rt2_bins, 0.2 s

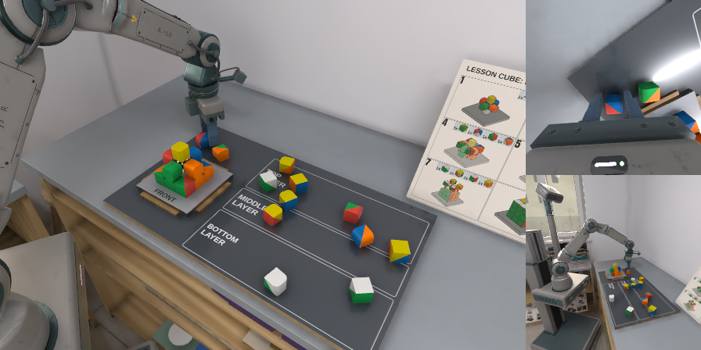R 514 356 817, 1 0 -100, 7 -100 0, 39. Camera 325 -405 1351, 31 70 -65, 92 -40 1

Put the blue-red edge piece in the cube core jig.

0 128 128 126 128 128 128 166
